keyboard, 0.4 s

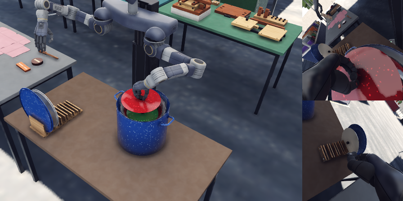R -619 944 1666, 0 99 14, -3 14 -99, 19, tips 51 87 76, 21 120 117, 4 123 122, -13 124 115, -30 109 99. L -3 1030 1262, 0 100 0, 80 0 -60, 18, tips 15 -31 124, 24 -65 125, 6 -65 125, -10 -43 56, -22 -42 51. Base. Camera 1345, 3 64 77, 100 -5 0

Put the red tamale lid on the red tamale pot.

L> d11 f45 s9 x15
